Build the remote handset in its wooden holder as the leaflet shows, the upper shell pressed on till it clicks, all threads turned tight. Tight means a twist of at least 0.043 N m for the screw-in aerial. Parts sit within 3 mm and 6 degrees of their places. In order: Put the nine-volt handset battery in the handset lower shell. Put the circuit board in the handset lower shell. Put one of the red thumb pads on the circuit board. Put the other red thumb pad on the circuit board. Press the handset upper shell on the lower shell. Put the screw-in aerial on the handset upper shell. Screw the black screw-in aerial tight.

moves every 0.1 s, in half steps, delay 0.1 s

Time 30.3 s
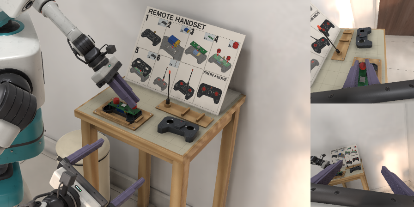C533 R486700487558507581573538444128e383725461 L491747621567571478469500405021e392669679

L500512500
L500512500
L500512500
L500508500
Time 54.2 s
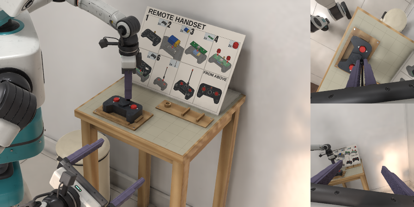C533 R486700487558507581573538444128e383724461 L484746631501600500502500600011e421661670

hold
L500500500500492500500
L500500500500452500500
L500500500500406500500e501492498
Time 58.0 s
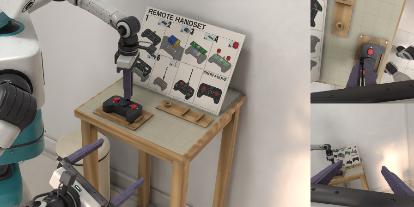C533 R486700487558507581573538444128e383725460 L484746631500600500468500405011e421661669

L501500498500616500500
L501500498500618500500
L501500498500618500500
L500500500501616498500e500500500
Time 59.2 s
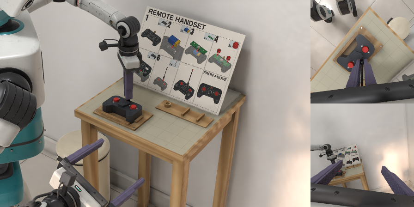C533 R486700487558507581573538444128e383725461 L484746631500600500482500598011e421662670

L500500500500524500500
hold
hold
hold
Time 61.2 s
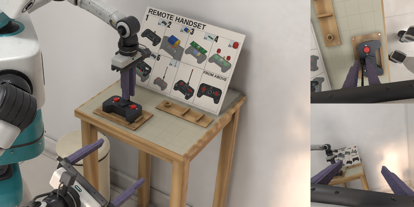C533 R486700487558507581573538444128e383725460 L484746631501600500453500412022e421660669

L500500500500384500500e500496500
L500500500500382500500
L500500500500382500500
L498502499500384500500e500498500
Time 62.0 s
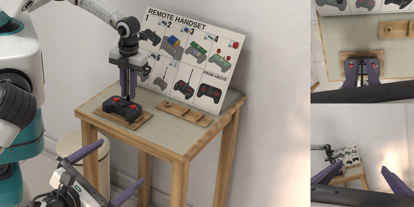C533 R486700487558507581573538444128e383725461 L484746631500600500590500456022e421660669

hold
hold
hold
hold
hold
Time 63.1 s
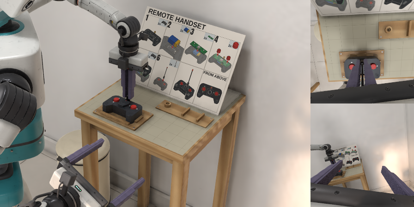C533 R486700487558507581573538444128e383725461 L484746631501600500583500445011e421660669

L500500500500616500500
L500500500500616500500e500498500
L500500500501616498500
L500500500501618498500
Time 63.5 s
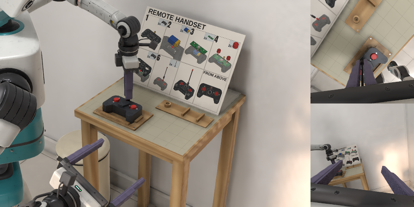C533 R486700487558507581573538444128e383725461 L484746631500600499512499401011e421660669

L500500500500618500500
L500500500502616501500
L500500500503616499500e501494498
L500500500501616498500
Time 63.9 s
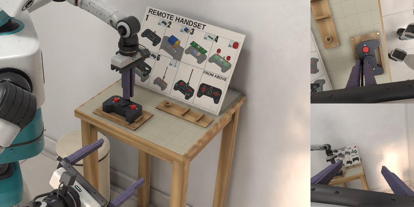C533 R486700487558507581573538444128e383725461 L484746631500600500431500428011e421661669

L500500500500618500500
L500502500500618500500
L500502500501616498500
L500500500501616498500e500498500
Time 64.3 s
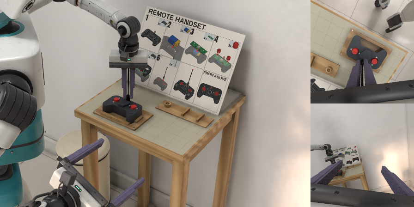C533 R486700487558507581573538444128e383726460 L484746631500600499400500508011e421661669

L502500501501616498500
L502500501501616498500
L500500500501618498500
L500500500501618498500e500498500
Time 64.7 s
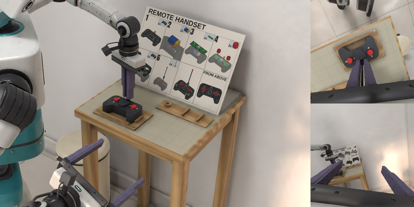C533 R486700487558507581573538444128e383725461 L484746631500600500442500581011e421661670

L500500500500608500511
L500500500500568500500
hold
hold
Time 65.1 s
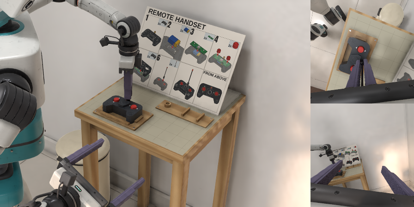C533 R486700487558507581573538444128e383725461 L484746631500600499511501599011e421661670

L500500500500492500500
L500500500500452500500
L500500500500408500500
L500500500500386500500e500496500
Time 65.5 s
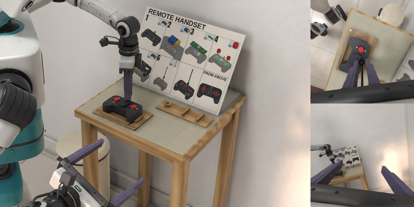C533 R486700487558507581573538444128e383725461 L484746631501600500498500600022e421662670

L500500500499382502500
L501500498497384501500
L500502500500384500500e501494498
L500500500500384500500
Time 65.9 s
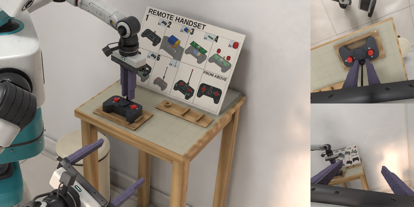C533 R486700487558507581573538444128e383725461 L484746631500600500422500563022e421662670

L500498500500384500500
L500500500498382499500
L500502500498382499500
L500500500497384501500e500496500
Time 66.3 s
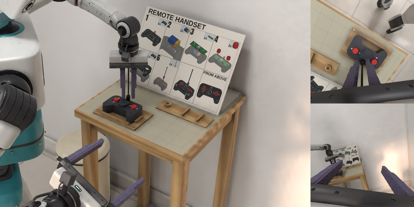C533 R486700487558507581573538444128e383726460 L484746631501600500402501480022e421661669

L500500500499384502500
L500500500500384500500
L500500500500384500500
L500498500500382500500
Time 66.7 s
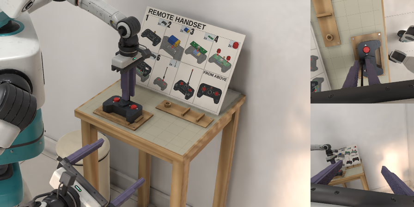C533 R486700487558507581573538444128e383725461 L484747631500600500452500412022e421661669

L500500500500382500500e500496500
L500500500498384499500
L500500500498384499500
L500500500499384502500e501492498
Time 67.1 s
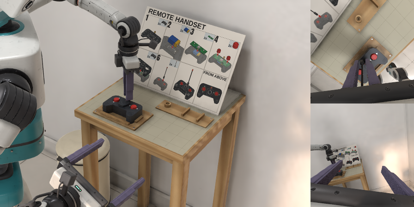C533 R486700487558507581573538444128e383725461 L484746631501600500538499407022e421660669

L500500500499384502500
L500500500500382500500
L500500500500390500478
L500500500500432500500
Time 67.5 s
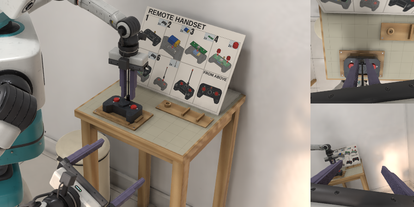C533 R486700487558507581573538444128e383726460 L484746631501600500595499470022e421660669

L500500500500476500500
L500500500
hold
hold
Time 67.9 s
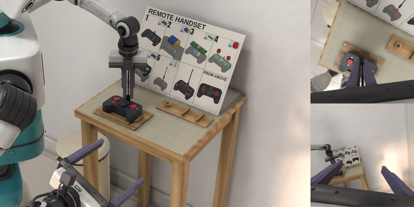C533 R486700487558507581573538444128e383726460 L484746631501600500600499500012e421660669

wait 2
L500500500500550500500
L500500500500598500500
L500500500500614500500e500496500
L500500500501616498500
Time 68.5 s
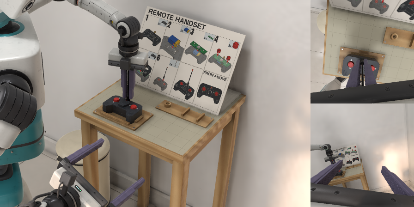C533 R486700487558507581573538444128e383726460 L484746631500600500594499465012e421660669

L500500500501618498500
L500500500500616500500
L500500500500616500500
L500500500501618498500e500498500
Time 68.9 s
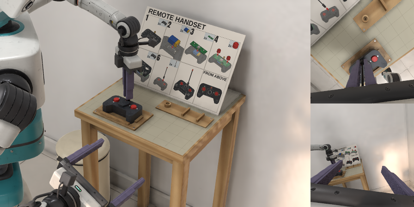C533 R486700487558507581573538444128e383725461 L484746631500600499533499406012e421661669

L500500500501618498500
L500500500501616498500
L500500500501616498500
L500500500501616498500
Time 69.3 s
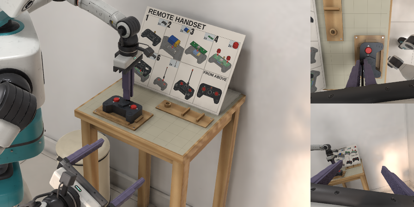C533 R486700487558507581573538444128e383725461 L484746631500600499448500414012e421661670

L500500500502616501500e504498498
L502502501502618501500
L502502501501618498500
L500500500501616498500
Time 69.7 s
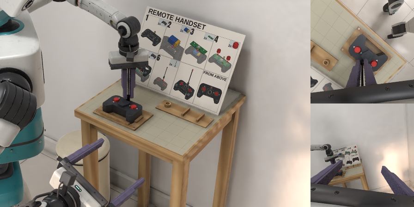C533 R486700487558507581573538444128e383724461 L484746631500600500401500486012e421661669

L500500500501616498500e501494498
L500500500500616500500
L500500500500616500500
L500500500501618498500
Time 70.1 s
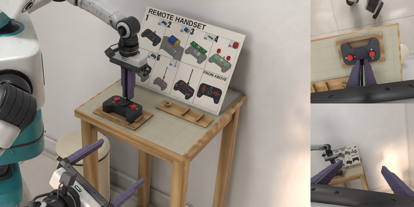C533 R486701487558507581573538444128e383726460 L484747631500600500426501567012e421661669

L500500500501618498500
L500500500503608499510e500494500
L500500500500568500500
L500500500500524500500
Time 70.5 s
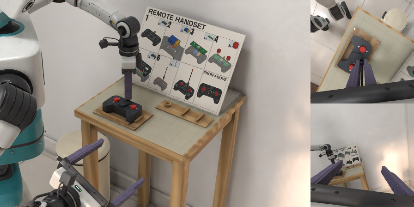C533 R486700487558507581573538444128e383725461 L484747631500600500502500600012e421661670

hold
L500500500500492500500
L500500500500452500500
L502500501500406500500
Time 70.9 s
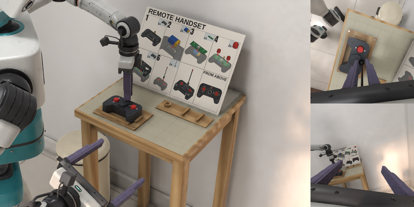C533 R486700487558507581573538444128e383725461 L484747631500600499511501599022e421661670

L500500500500386500500
L500500500500384500500
L500500500499384502500e500496500
L500500500497384501500
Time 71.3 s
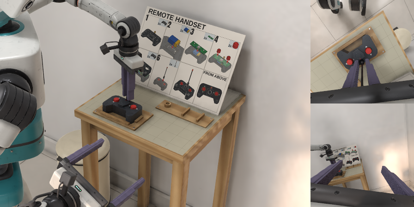C533 R486700487558507581573538444128e383725461 L484746631501600500438500578022e421662670

L500500500498382499500
L500502500500382500500e500498500
L500500500500384500500
L500500500500384500500
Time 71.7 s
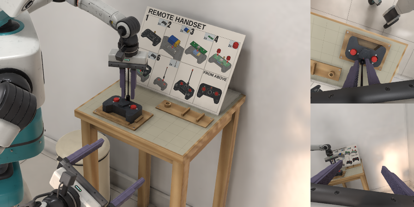C533 R486700487558507581573538444128e383725461 L484747631500600500400500502022e421661669

L500500500499384502500e501494498
L500500500498384499500
L500498500500382500500
L500498500500382500500
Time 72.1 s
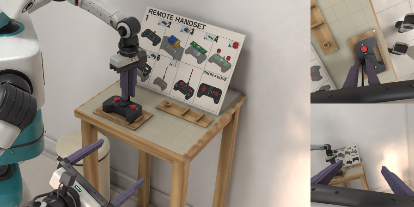C533 R486701487558507581573538444128e383726460 L484747631500600500434500425022e421660669

L500500500500384500500
L500500500498384499500e500496500
L500500500498384499500
L500500500500384500500
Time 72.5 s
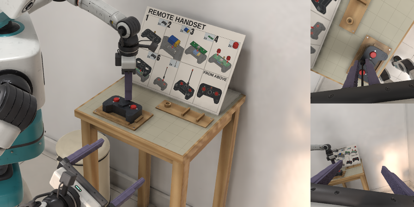C533 R486700487558507581573538444128e383725461 L484746631500600500517500401022e421660669

L498502499499382502500
L500500500499382502500e500498500
L500500500500384500500
L501500498500392500478
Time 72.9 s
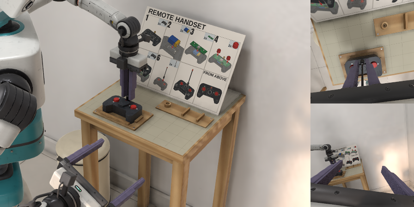C533 R486700487558507581573538444128e383725461 L484747631500600500587500450022e421660669

L500500500500432500500
L500500500500476500500
L500500500
hold
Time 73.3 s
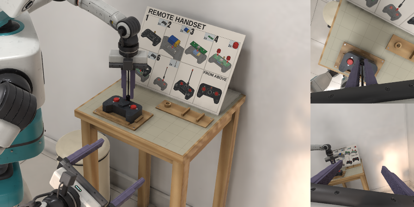C533 R486700487558507581573538444128e383725461 L484747631500600500600500500012e421660669

hold
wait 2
L500500500500548500500e501492498
L500500500500598500500
L500500500500616500500
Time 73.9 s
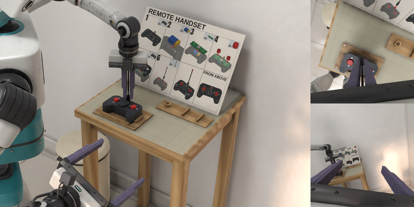C533 R486700487558507581573538444128e383725461 L484747631500600500599500486011e421660669

L500500500501616498500
L500500500501616498500
L500500500500616500500e500498500
L500500500500616500500
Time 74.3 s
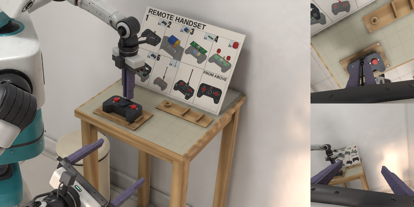C533 R486700487558507581573538444128e383725461 L484747631501600500553500415011e421661669

L500500500501616498500
L500500500501618498500
L500500500500618500500
L500500500500616500500e500496500
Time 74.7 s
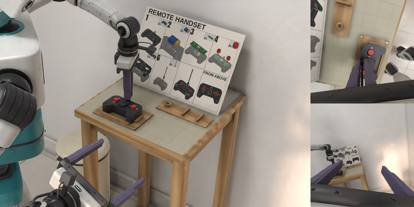C533 R486700487558507581573538444128e383725461 L484747631501600500468500405011e421661669

L500500500500616500500
L500500500503618499500
L500500500503618499500
L502500501501616498500
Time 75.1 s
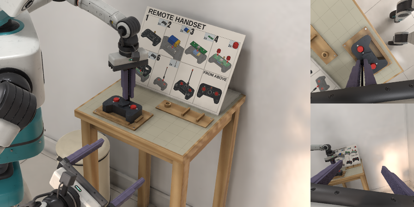C533 R486700487558507581573538444128e383725461 L484747631500600500407500464011e421661669

L502500501500616500500
L502500501501616498500e501494498
L502500501501618498500
L500500500501618498500
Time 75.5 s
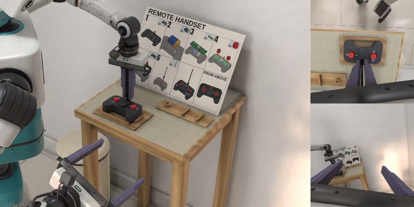C533 R486700487558507581573538444128e383725461 L484747631500600499412501548012e421661669

L500500500502618501500
L498500499502618501500
L500500500500610500510e500496500
L500500500500570500500
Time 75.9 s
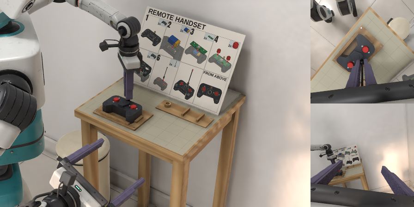C533 R486700487558507581573538444128e383726460 L484747631500600500482500598012e421662669

L500500500501526498500
hold
hold
hold
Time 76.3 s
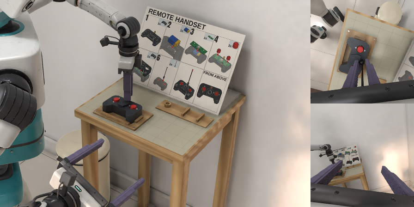C533 R486700487558507581573538444128e383725461 L484747631501600500513500599022e421661669

hold
hold
L486494503500500500540
L468490505500500500540
L450484510499500497540
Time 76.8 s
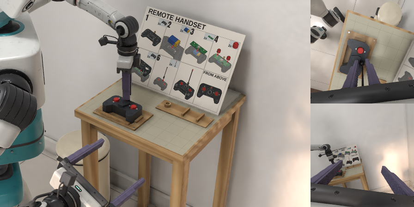C533 R486700487558507581573538444128e383725461 L482746631501600500513500599022e420661670

L439478520501500491540
L451472545505500477540
L472468568510500463540
L488468581511498457528
